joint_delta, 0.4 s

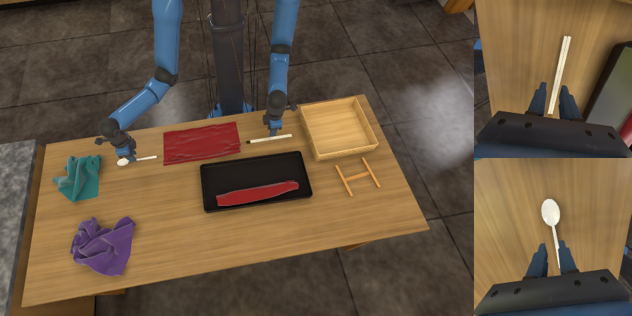R joints 43 15 85 1 -99 -134, 411 -523 56, 2 0 -100, -100 -1 -2, 24. L joints -18 -2 107 0 -104 -73, 404 112 58, 0 0 -100, 100 -2 0, 27. Torso joints 757. Base. Camera 1028 -145 1121, -44 6 -90, 18 98 -2

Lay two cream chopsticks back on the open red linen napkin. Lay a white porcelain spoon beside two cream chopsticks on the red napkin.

R500499495500508500500 L506501492499508493500 B500500500
